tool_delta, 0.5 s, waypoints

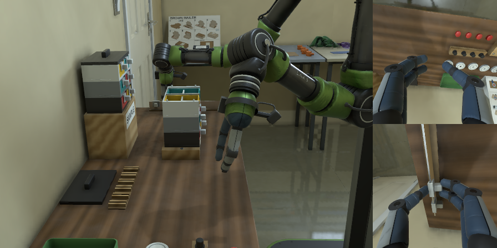R -92 497 1621, 1 99 14, -5 14 -99, 18, tips 0 -18 145, 12 19 147, -12 15 146. L 71 367 763, -24 97 1, -4 1 -100, 29, tips 0 23 145, 12 -23 146, -12 -23 147. Base. Camera 542, -1 35 94, 100 3 0

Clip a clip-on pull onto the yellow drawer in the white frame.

R523550401498496465483t500512496i500486495m500494498 L500500500500500500499t500501500i500500500m500500500 B500500500
